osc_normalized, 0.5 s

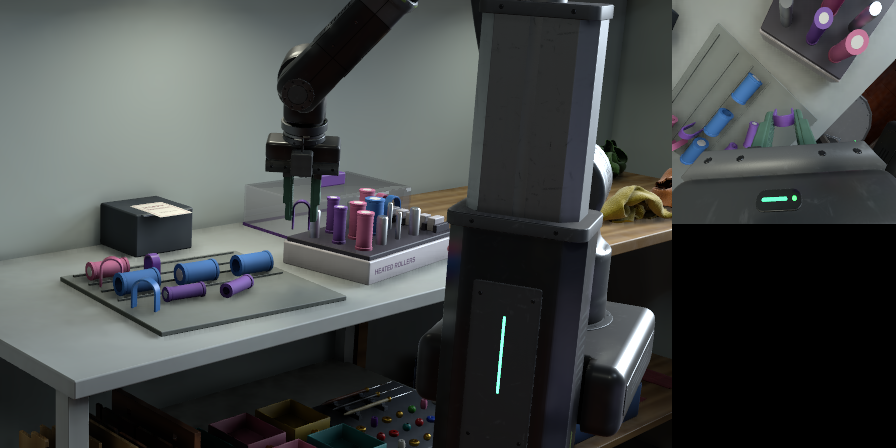R 132 414 125, 19 7 -98, 36 -93 0, 27. Base. Camera -1404 -274 514, 90 37 -23, 39 -92 6

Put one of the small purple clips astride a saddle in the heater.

[0.712, -0.112, 0.213, 0.005, 0.004, 0.501, 0.99, 0.000, 0.000, 0.000]
